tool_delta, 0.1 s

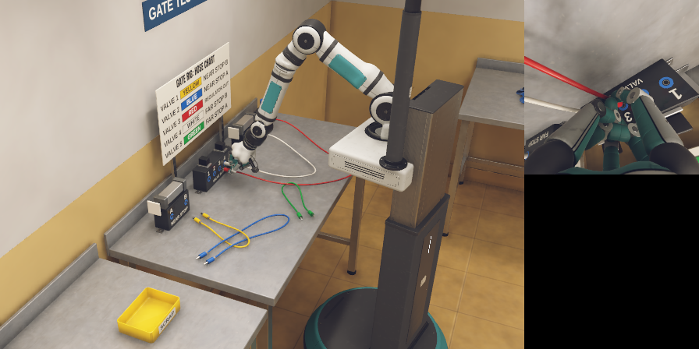R -127 1224 2074, -49 85 20, -78 -53 32, 21, tips 0 23 109, 10 -2 145, -16 -18 82, 4 -7 127, -10 -2 145. Base. Camera 2131, 0 52 86, 100 0 0

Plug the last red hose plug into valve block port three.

R500504503500500500510t500505491i485501491m504501511r508490483l514501491 B500500500
